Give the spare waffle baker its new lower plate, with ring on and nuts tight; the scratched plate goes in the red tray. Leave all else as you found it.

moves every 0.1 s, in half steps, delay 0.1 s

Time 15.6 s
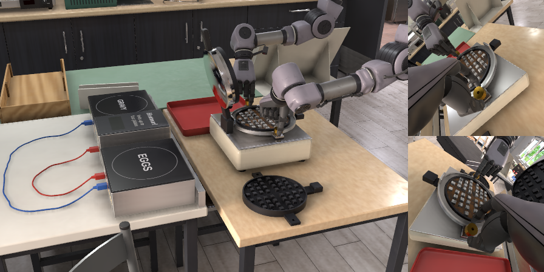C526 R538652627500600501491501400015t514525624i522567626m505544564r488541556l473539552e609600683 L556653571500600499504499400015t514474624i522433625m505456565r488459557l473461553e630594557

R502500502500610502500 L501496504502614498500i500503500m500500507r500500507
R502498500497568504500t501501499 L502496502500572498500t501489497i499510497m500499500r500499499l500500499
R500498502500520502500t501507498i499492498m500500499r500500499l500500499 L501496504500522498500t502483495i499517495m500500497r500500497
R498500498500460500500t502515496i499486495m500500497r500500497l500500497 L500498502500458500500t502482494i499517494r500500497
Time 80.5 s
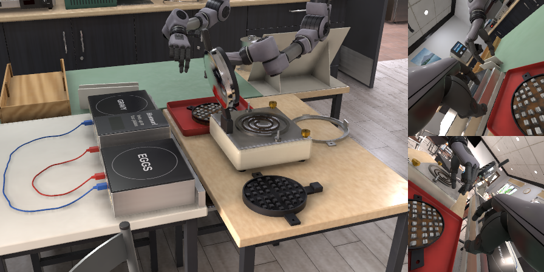C526 R480640673494593463521465409033t515514624i523579626m505544573r489540566l473537559e516606780 L508640645450586493580543459027t515482625i523424626m505456574r489460566l473463560e606605690

Rt500499500i500501500 Lt500502500i500499500m500500501r500500501l500500499
Lt500499500i501496501m500500501r500500501 B501504503
Lt499511502i501485503l500500502 B503513512
Ll500500501 B507525526
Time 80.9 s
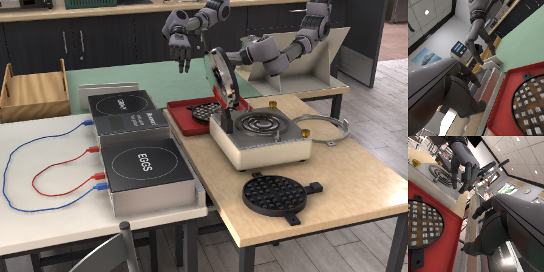C526 R481640672494593463522465409037t515511625i524582626m505543575r489540566l473537560e516606780 L509640644450586493580544459019t516477624i522431625m505456574r489460566l473463559e606605690

Li500496501 B510539540
B512549551
B513557558
B514563564
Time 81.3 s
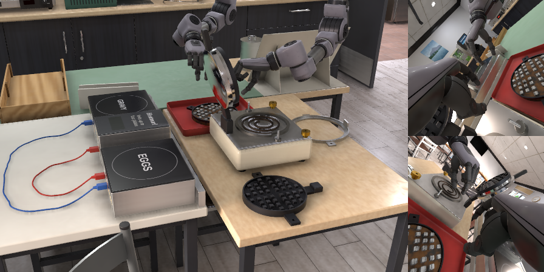C526 R501640647499593462532465412037t515511625i524582626m505543575r489540566l473537560e522606762 L533640623451586487585544469025t515481624i523426626m505456574r489460566l473463559e621605682

B515565566
B514562564
B513556557
B511546548
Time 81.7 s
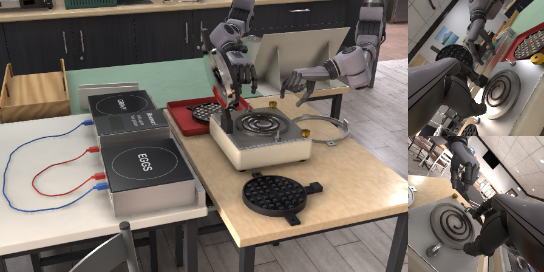C526 R539640614506592462548464420037t515511625i524582626m505543575r489540566l473537560e538606730 L575640596454586478589543485025t515481624i523426626m505456574r489460566l473463559e650605671

B509536538
B506523524
B503510510
B501504499
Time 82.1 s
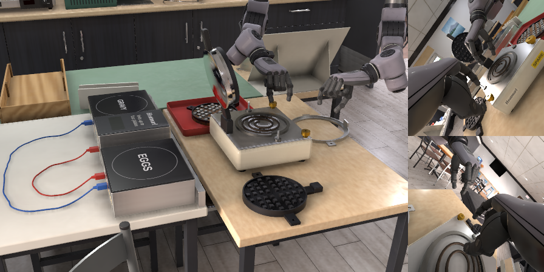C526 R561640600509593463555465425037t515511625i524582626m505543575r489540566l473537560e550606713 L599640586456586474590544494025t515481624i523426626m505456574r489460566l473463559e668605667

B502505493
B504511488
B506517484
B508522479
